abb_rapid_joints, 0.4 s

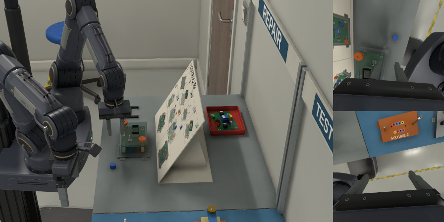R joints 30 -8 -13 96 -17 78 -41, 251 -497 1066, 0 0 -100, 0 -100 0, 110. L joints -57 35 -7 104 -10 58 -20, 308 -79 959, 0 0 -100, -98 -21 0, 33. Torso joints 480. Base. Camera 596 -1493 2002, -6 83 -55, 100 7 0
T_ROB_R: MoveAbsJ [29.9,-7.9,-12.8,96.1,-16.7,78.0,-41.2], vmax, fine, tool0;
T_ROB_R: g_MoveTo 110.0;
T_ROB_L: MoveAbsJ [-57.1,34.6,-7.0,103.7,-9.9,57.9,-20.3], vmax, fine, tool0;
T_ROB_L: g_MoveTo 32.9;
Set_torso [480.3];
Set_base [0.0,0.0,0.0];

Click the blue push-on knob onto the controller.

T_ROB_L: MoveAbsJ [-68.5,44.5,-17.2,96.7,0.5,56.3,26.7], vmax, fine, tool0;
Set_base [0.2,-0.2,0.0];
